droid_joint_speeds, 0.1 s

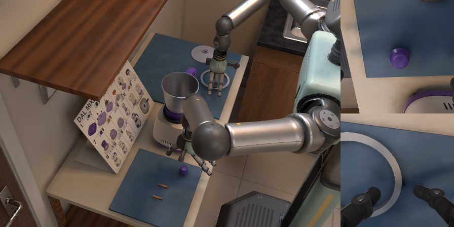R joints 101 53 -123 112 -66 -3 46, 460 -299 65, 0 0 -100, -19 98 0, 39, tips 0 -29 145, 23 100 131, 0 27 147, -23 102 129. L joints 107 40 -125 118 -62 0 -23, 451 205 91, 1 -1 -100, 99 -12 1, 126, tips 0 76 145, 23 -103 129, 0 -73 147, -23 -103 129. Torso joints 812. Base. Camera 289 1053 1291, 18 -65 -74, -95 -32 5

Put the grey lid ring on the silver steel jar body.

[-0.23, -0.07, -0.04, -0.10, 0.18, -0.22, -0.03, 0.80, 0.000, 0.082, -0.010, 0.000, -0.038, 0.027, 0.000, -0.100, -0.020, 0.000, -0.030, 0.030, 0.00, 0.00, 0.00, 0.01, 0.00, 0.00, 0.00, 0.00, 0.000, 0.000, 0.000, 0.000, 0.000, 0.000, 0.000, 0.000, 0.000, 0.000, 0.000, 0.000, 0.000, 0.000, 0.000, 0.00]
